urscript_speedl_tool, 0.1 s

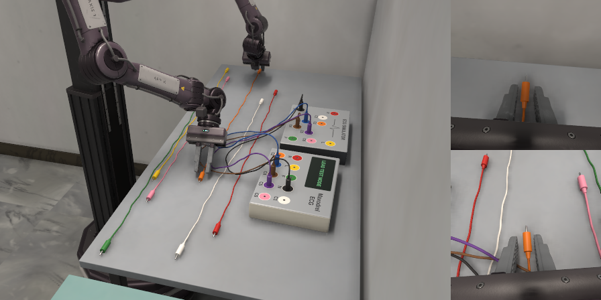R -67 724 1033, -13 71 -69, -98 1 18, 22. L 144 723 1792, 18 72 67, 97 0 -26, 22. Base. Camera 751, 0 54 84, 100 0 0

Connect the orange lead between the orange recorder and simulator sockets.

speedl(in_tool([-0.028, 0.004, 0.028, 0.00, 0.00, 0.00]), a=5) # right
rq_move(203) # right
speedl(in_tool([-0.025, 0.003, 0.027, 0.00, 0.00, 0.00]), a=5) # left
rq_move(203) # left
set_base([0.000, 0.000, 0.00])
